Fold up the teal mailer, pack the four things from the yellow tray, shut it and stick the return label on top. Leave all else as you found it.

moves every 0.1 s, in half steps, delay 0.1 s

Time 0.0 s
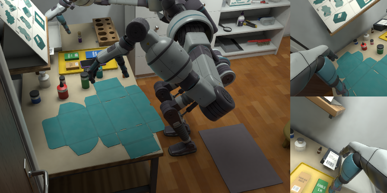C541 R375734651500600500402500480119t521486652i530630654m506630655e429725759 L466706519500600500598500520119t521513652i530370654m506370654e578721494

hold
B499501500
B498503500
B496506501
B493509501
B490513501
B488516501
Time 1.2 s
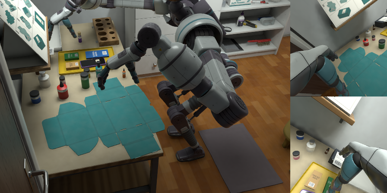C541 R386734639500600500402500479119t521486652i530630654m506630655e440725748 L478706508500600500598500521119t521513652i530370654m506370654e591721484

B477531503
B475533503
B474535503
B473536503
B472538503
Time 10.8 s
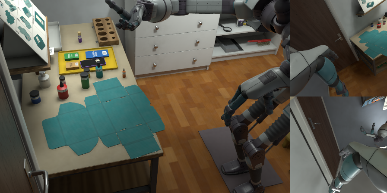C541 R466649547424450460540511409119t521486652i530630654m506630654e551704687 L581666424500600500597500526119t521513652i530370654m506370654e701673408

R437540548466512419500
R447550543467510421500e507512504
R458560537470508423500e509512505
R469566534473508423500e507510507
R479570529476508426500
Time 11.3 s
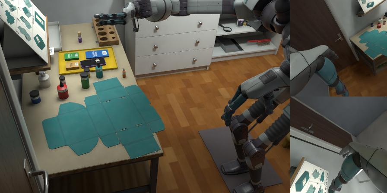C541 R453663557403499474525464410119t521486652i530630654m506630654e553706689 L581666424500600500597500526119t521513652i530370654m506370654e700673408

R491572524477508427500
R501570520479508432500e506506505
R509570517480506433500e506510503
R515566514482506437500e504508501
R519560515486506441500e505502507
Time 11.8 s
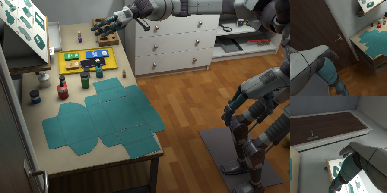C541 R454686564422557474484441421119t521486652i530630654m506630654e555708691 L581666424500600500597500526119t521513652i530370654m506370654e700673408

R523560516489504444500e505502507
R522558520491504448500
R517556526495506452500
R513554531500506456500e506500508
R513552533503506462500e507504507
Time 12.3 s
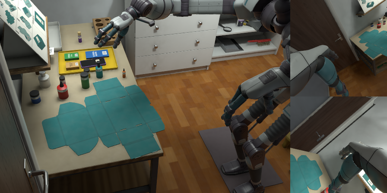C541 R460703569453584472454450427119t521486652i530630654m506630654e556708693 L581666424500600500597500526119t521513652i530370654m506370654e701673408

R510548534503504467500e507506507
R507542534502504472500
R507536534503504476500
R507528528505502480500
R505522524504502484500
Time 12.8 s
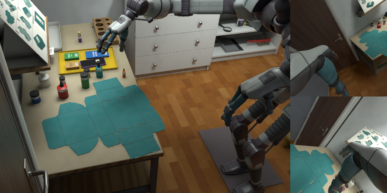C541 R464714578474593475441465427119t521486652i530630654m506630654e559709696 L581666424500600500597500526119t521513652i530370654m506370654e700673408

R505516515501502487500
R503510508501500493500
R502504504501500496500
hold
hold
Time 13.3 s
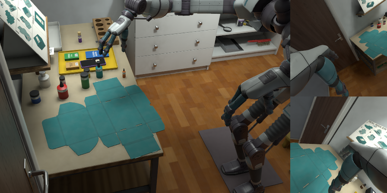C541 R465716581480595476438469428119t521486652i530630654m506630654e559709697 L581666424500600500597500526119t521513652i530370654m506370654e701673408

R499502499 L500508503
R487510493t500503501i500497501m500496500 L502544513499502501500t500497501i500503501m500504500e492560500
R475518488t500507501i500493501m500493500 L501584523500502503500t500493501i500507501m500507500
R468524484t500510501i500490501m500490500 L501616528500502503500t500490501i500510501m500510500
R465524482t500511500i500489500m500489500 L501626534500502503500t500489500i500511500m500511500
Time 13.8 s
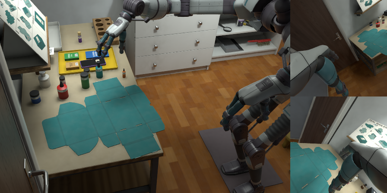C541 R462719579480595476438469428114t522491653i530624655m506625654e558709695 L581678427498600500597502525113t522509653i530376655m506375654e699685408

R465526482t500510500i500490500m500489500 L503632538500504503500t500490500i500510500m500511500
R464526486t500510500i500490500m500489500 L503632541t500490500i500510500m500511500
R464526486t500511500i500490500m500489500 L503634541499504501500t500489500i500510500m500511500
R464526483t500506500i500491500m500490500 L503632541497504503500t500494500i500509500m500505500
R464528480t500505500i500496500m500495500 L490622540499504504500t500495500i500504500m500505500
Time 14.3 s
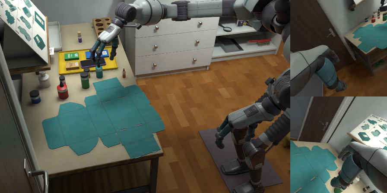C541 R452726575481595476438469428081t522507653i530608655m506608654e554712687 L582713437496600499597504522080t522492653i530392655m506392654e699723419

R464526483t499500500i500501500m499500500 L466600540500504506500t500501500i500499500m500501500e506562538
R464526483t500508500i500496500m500498500 L434572542500504506500t500492500i500504500m500503500e465546520
R463528485t500501500i500499500m500498500 L404544545499506507500t500499500i500501500m500501500e428526502
R463528485t500501500i500499500m500499500 L383524544498508509500t500498500i500501500e403514493
R464528486t500499500i500500499m500499500 L374516545499508510500t500489499i500507499m500506499e390516499
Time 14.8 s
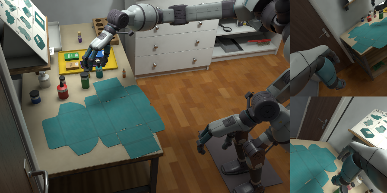C541 R442733570481595477438470428071t521513653i530603655m506604654e550715678 L567733448491600499598509518071t522487653i530397655m506395654e696738427

R468526484t500501500 L373512546499506510500t500499500i500501500m500502500e380528512
R471528487i500499500 L373510546499506510500e378534523
R475530488 L370510546500508511500i500496500e378536535
R476530491 L367510546500508511500t500503500
R478530491 L367510546498508511500
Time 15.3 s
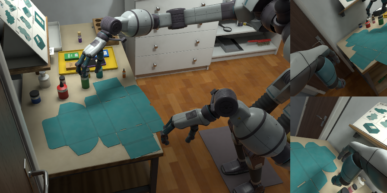C541 R435740567481595476438469427071t521513653i530603655m506603654e547717670 L533737460484599499598516512069t521486653i530397655m506397654e664745430

R480530492 L367510546498508511500
R483532495 L367510546499506513500
R489532498 L369512548499506513500
R492532500 L370512546498508511500
R494532500 L369510545499508510500
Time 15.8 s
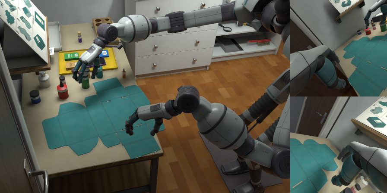C541 R430749565480595477438469428070t521513653i530603655m506603654e546719664 L499741473476597499597524505070t521487653i530397654m506397654e635750444

R494534500 L374514542499506510500
R494534500 L387524537499506510500
R494534500 L409538525499504510500
R497534500 L442556509
R497534500 L470574497
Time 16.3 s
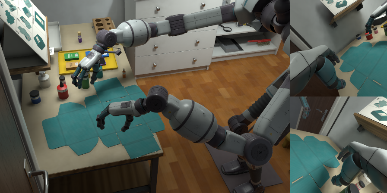C541 R428758565480595476438469428070t521513653i530603655m506603654e547723662 L470747483470596500596530499070t521487653i530397654m506397654e614749458

R496532502 L487586488
R497526500 L494572486500500503500
L497540492
R500504500 L500508497
hold
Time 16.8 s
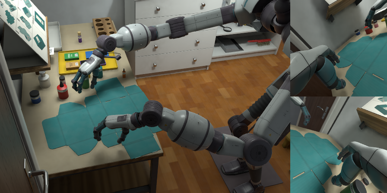C541 R428764565480595476438469428070t521513653i530603655m506603654e547726660 L467763481469595500595531499070t521487653i530397654m506397654e616754462

hold
R500500500
L499502499
hold
L499500499
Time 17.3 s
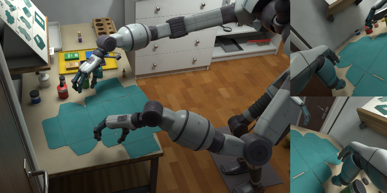C541 R428764566480595476438469428070t521513653i530603655m506603654e548725660 L467763481469595500595531499070t521487653i530397654m506397654e616754462

hold
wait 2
R499520501 L500518500
R499540504 L497536500
R500550503 L497546500
R500538500e506508497 L499536501
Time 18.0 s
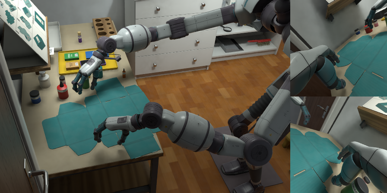C541 R428769566480595477438469428070t521513653i530603655m506603654e549728659 L466768480469595500595531499070t521487653i530397654m506397654e617755463

R512522492 L503524506
R528508488 L505510510
R540508480500504500500 L507510507500504500500
R544506476500510500500t502498500 L510508498500506500500
R556506478500512500500t502497500 L518508487500510500500
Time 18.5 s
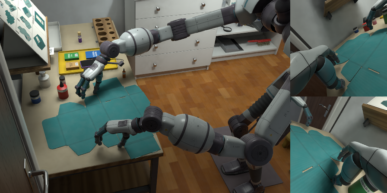C541 R433773564480595477437469428068t520515653i530603655m506603655e550729662 L467772482469595501595531498068t520485653i530397654m506397654e618756464

R566506487500512500500t503496501 L528508482500512500500t501505500
R569506501499510501500 L539506484500512500500
R570506510497510500500t503495501 L545506492500512500500t499507500
R563506517499508499500t503494500 L545506501500510500500t498508501
R557508517500506500500 L543506510500508500500t498508501
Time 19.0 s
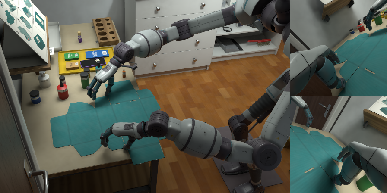C541 R449772562477595479431469435068t521515654i530603655m506603654e558735672 L475772479469595503594531489067t523484653i530397654m506397654e625755457

R549508518500504500500t502494500 L536504511500506500500t499509500
R540504518499504499500t502494500e523504537 L527500509501506499500t500509500
R522492512t501493500 L514486502
R503476508 L503470497
R493456505500500500500t499496500 L495456493t501499500
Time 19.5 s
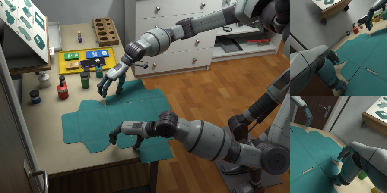C541 R460772567476595480428469438072t523511653i530603655m506603655e565737681 L483771481470595505594531484075t521492653i530397654m506397654e632756453

R494446503t498502500 L497452494t501495500
R497440500t498504500 L500446497
R500442500 L500444497t500496500
R499460501 L501464499
L500488500500500500500
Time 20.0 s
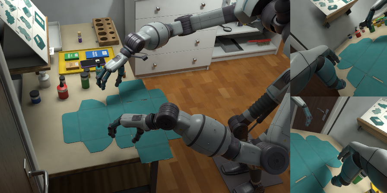C541 R459758567476595480428469438072t521511653i530603655m506603655e562732682 L483757480469595505594531484071t522488653i530397654m506397654e628752450

Rt500501500
hold
R500498500
hold
L501500501
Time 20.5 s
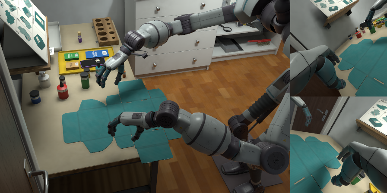C541 R459757567477595480428469438071t521512653i530603655m506603654e561732682 L483756480469595505594531484071t521488653i530397654m506397654e628751450

R500500500 L500500503
hold
hold
hold
Rt506503501i500505500m500501500
Rt537523499i502523497m500515502
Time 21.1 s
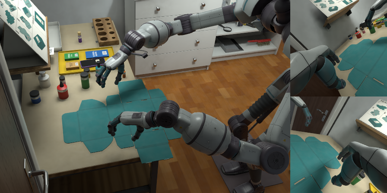C541 R459756567476595480428469438071t522513654i530604655m506603655e561732682 L483756480469595505594531484071t521488653i530397654m506397654e628751450

Rt563551483i504543489m500539500
Rt563578461i506557476m500566486
Rt527588445i506550470m501567473
Rt489571452m501546473
Rt479540473i502513487
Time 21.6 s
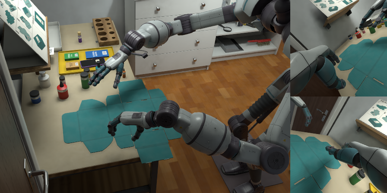C541 R459756567476595480428469438052t596601609i536668629m506676639e561732682 L483756480469595505594531484071t521488653i530397654m506397654e628751450

R500500500t486514492i501502498m500504495
Rt495496506i502492508m500476516
Rt491486517i503480518m500407524
Rt480478521i503473521m501370480
Rt467480516i500473518m501393438
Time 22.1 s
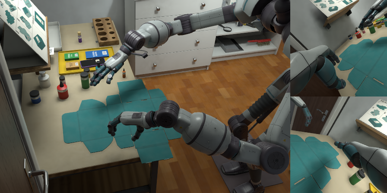C541 R459756567477595480428469438012t576614605i540662634m506629655e561732682 L483756480469595505594531484071t521488653i530397654m506397654e628751450

Rt470490508i500481511m501450434
Rt479496501i500491505
Rt484495498i501495502
Rt494495494i500496501m500501493
Rt504475522i493517491
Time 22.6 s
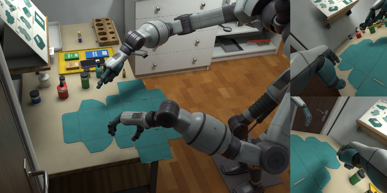C541 R459756567476595480428469438000t545605618i540638649m507549586e561732682 L483756480469595505594531484071t521488653i530397654m506397654e628751450

Rt506474523i495517491
Rt505477518i496517491
Rt502489504i500511492
Rt500485506i501511491
Rt499494502i501509492
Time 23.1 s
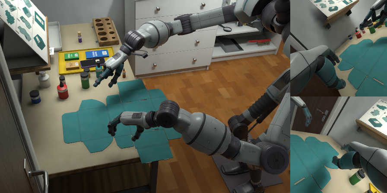C541 R459756567476595480428469438008t551577640i535659638m507550581e561732682 L483756480469595505594531484071t521488653i530397654m506397654e628751450

Rt498510491i501510491
Rt498519486i501511489
Rt498518487i501511489
Rt499511490i501507492
Rt499507492
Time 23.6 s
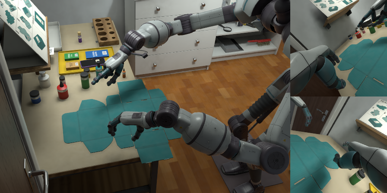C541 R459756567476595480428469438004t548589630i537675622m507550581e561732682 L483756480469595505594531484071t521488653i530397654m506397654e628751450

Rt499505493
Rt499504493
Rt499504493
Rt499504494
Rt499504494
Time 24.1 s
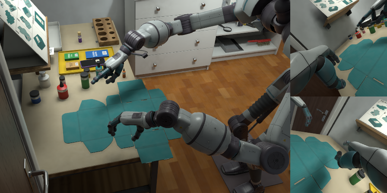C541 R459756567476595480428469438000t547596619i537677620m507550581e561732682 L483756480469595505594531484071t521488653i530397654m506397654e628751450

R500502500t499503495
Rt499502495
Rt499501496
Rt499501496
R509500502t499501496 L500500503500504500500t500499500i500502500m500502500
R553508519504494496500t500501497 L494504516494528497500t500495500i500506500m500505500
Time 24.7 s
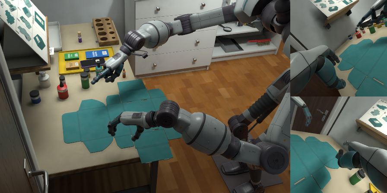C541 R459757567476595480428469438000t545600611i537677620m507550581e561732682 L483756480469595505594531484071t521488653i530397654m506397654e628751450

R605516537507490493500 L487510532490552493500t500492500i500509500m500509500
R631520547508488491500e555482591 L482510540488566492500t500490500i500511500m500510500
R634522547508486491500 L483510545488568489500t500489500i500510500m500506500
R632522546509486490500 L482508543488568489500i500505500m500505500
R630526541508486491500 L480510542490570491500t500497500i500503500m500504500
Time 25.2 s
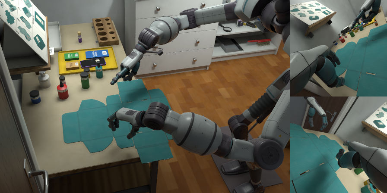C541 R484760576482597483432476431000t545601608i537677619m507550581e572729699 L480758488477597508579523444049t521478653i530409654m506408654e617742448

R629528532504484493500 L480510542490570491500t500502500i500499500m500501500
R625536518498480496500 L482510543488568489500t500495499i500505500m500502500
R622544501493478502500e555484553 L482510546487568491500t500499500i500501500
R618552487487476505500 L482512546487568491500t500496500i500502500
R615556475485474508500 L483514545487566488500t500501500i500499500
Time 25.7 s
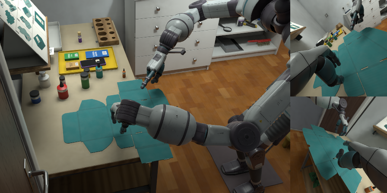C541 R517768582486598482443478421000t545601608i537677619m507550581e587724716 L476761499490599507532510406040t522472653i530413654m506411654e594729460

R609560467483474506500 L483518542487562488500t499500500i500499500
R601566455483478506500 L487532534488550492500t500501500
R594572442486480506500 L491546524491536495500
R581580430490484505500 L496546510496518496500
R562584424493486502500 L497536503497506497500
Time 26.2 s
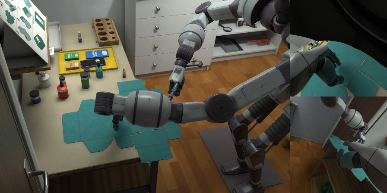C541 R547786569485593466464463415000t545601608i537677619m507550581e600737716 L473770509499600501482501402040t521473653i530412654m506412654e573713484

R541588432494490500500 L500532497
R516580447496494502500 L500530500
R484550467 L500520503
R457518479 L500520500500500500500
R440498485 Lt500498500
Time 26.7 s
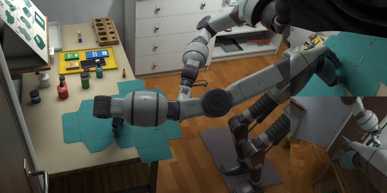C541 R552804555486591462469459414000t545601608i538677619m507550581e599749705 L473774509500600500481500402041t521474653i530413654m506412654e572713486

R444496484 Li500498501
R464496489
Lt499498500i500498501
R494500500 Lt499497500
hold
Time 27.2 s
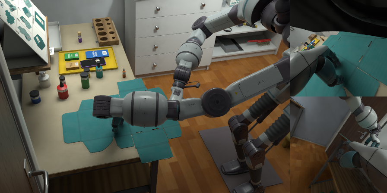C541 R543803552485591462470459414000t545601608i538677620m507550581e594748702 L473774509500600500481500402041t522474653i530413654m506412654e572713486

R496494499 Li500497501
R493452499i500501500
R487408496 L500520500i501497501
R479384494e458454507
R470384491i500500499 Lt499496499
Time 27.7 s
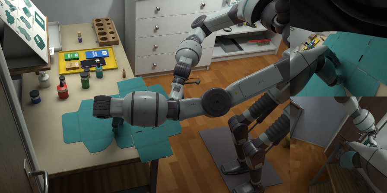C541 R542794552485591461470459414000t545601608i538678619m507550580e592745703 L473774509500600500481500402041t522473654i530413655m506412654e572713486

R459388489i500503496
R448392485i500505493 Li500496500
R436400481i499505493 Li500495501
R424408479i498505493
R414420475i498505493 Lt500499500
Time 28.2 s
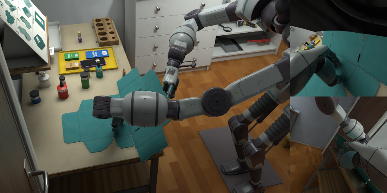C541 R529763548486592462469460414000t545601608i538678620m507550580e575732700 L473774509500600500481500402038t521471653i530413654m506412654e572713486

R404430474i498505493
R397444470i499505493 Lt501500500i501494501
R391454470i500505493
R387466469 Lt501501501
R391476470i500504493e454482444 Li500494501
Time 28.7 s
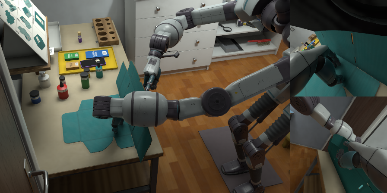C541 R503747541486592462470460414000t545601608i538682614m507550580e560725686 L473774509500600500481500402038t521471653i530413654m506412654e572713486

R431490480i499504494 Li500494501
R481500497i499503494 Lt500502501i500494501
R549514515i499504493 Lt500503500i500494501
R597524530i499502496 Lt500504500
R620542535i499502497
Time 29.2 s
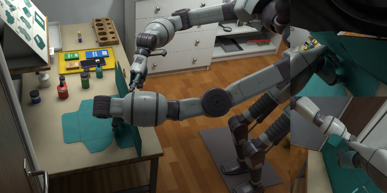C541 R495745539486591462470459414000t545601608i538685609m507550580e558724684 L473774509500600500481500402037t521470653i530412654m506412654e572713486

R619554533i500501498 Lt501504501
R610570531i500501499 Lt501504501
R602582528i501496505e563528550 Li500493502
R592596525i500491512 Lt501505501i500492502
R579598521
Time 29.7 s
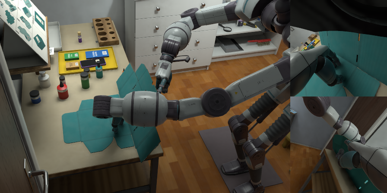C541 R528762548485591462469459414000t545601608i538683611m507550580e578734702 L473774509500600500481500402038t521471653i530413654m506412654e572713486

R549566512
hold
R497504500
Lt500504500i500491501
R497502500i500501499
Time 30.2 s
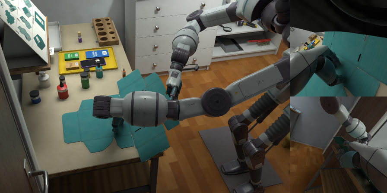C541 R537773551486591462469459414000t545601608i538677620m507550580e583737704 L473774509500600500481500402039t522472653i530413655m506412654e572713486

Li499491501
R497502500
R496504499
hold
Li500491501
R497502500
Lt500502501
R503518503 L500508500t500507501i500486501m500496500
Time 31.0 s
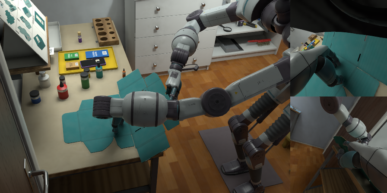C541 R537773551486591462469459414000t545601608i538678619m507550580e583737704 L473774509500600500481501402041t522473653i530412655m506412654e572713486

R516546506 L500488500t500511500i500482500m500493500
R523570510 L503466503499496501500t500511500i500484500
R523576513 L509446505499492501500t500503499i500498499
R516576515499498501500 L523446510500482500500t500497500i500507500e537522445
R506574517497496500500 L539460520501468501500i500509500
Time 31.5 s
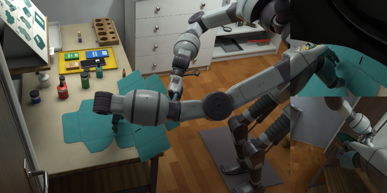C541 R540786553486591462469459414000t545601608i538678619m507550580e588741705 L473768509500600499483499401063t521484653i530395655m506405654e574715481

R497576519496496502500 L555480526503458500500i500507500
R490578523493494502500 L565496533503450500500
R488568525493494502500 L568510535503446500500
R489538517496496502500 L564522537503450500500
L552534532504460498500
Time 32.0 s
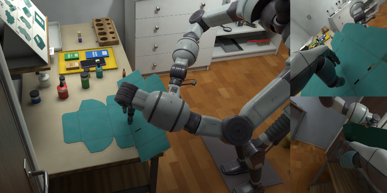C541 R540805558487589457474455415000t545601608i538678619m507550580e588738707 L487763516499600498522498402054t522479653i530405655m506405654e594731463

L535544521503474500500
L519548509503486500500
L507542504503494500500
L501534501
L500532500
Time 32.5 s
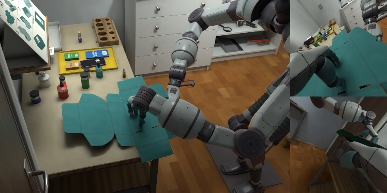C541 R539806558487589456475454415000t545601608i538678619m507550580e587736707 L496773521500600500543500410054t521479653i530405655m506405654e606742459

L500528500
L500528500
hold
Lt500499500
Li501499500
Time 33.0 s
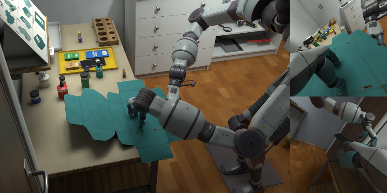C541 R540806559486589456475454415000t545601608i538678619m507550580e587736707 L496774521500600500543500410055t521480653i529406654m506405654e606742460

R496486502504500498500 Lt500498500
R493452505508500497500
R487420505513498495500
R477406501517498494500 Li500499501
R463410499521500492500
